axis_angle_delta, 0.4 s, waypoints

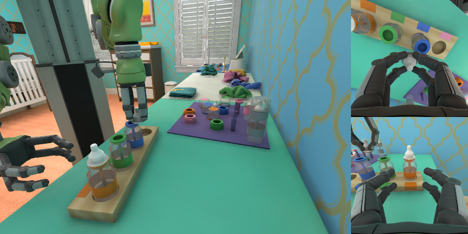R 552 19 96, 51 85 -14, 86 -52 0, 61, tips 18 -38 147, 18 38 147, -18 38 147, -18 -38 147. L 493 219 147, -1 1 -100, -97 24 1, 8, tips 19 12 146, 18 -11 145, -18 -11 145, -18 11 145. Base. Camera 925 160 322, -85 33 -40, 38 92 -5

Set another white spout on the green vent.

right position: 0.0 0.0 0.0; rotation: 0.81 -0.12 0.58 0.1; gripper: 6.1; index: 0.0 0.1 0.0; middle: 0.0 0.1 0.0; ring: 0.0 -0.1 0.0
left position: 3.7 -6.0 0.8; rotation: -0.89 -0.46 -0.03 0.5; gripper: 0.6; thumb: 0.0 -0.1 0.0; index: 0.0 0.1 -0.1; middle: 0.0 0.1 0.0; ring: 0.0 -0.1 0.0
base: 0.0 0.0 0.0
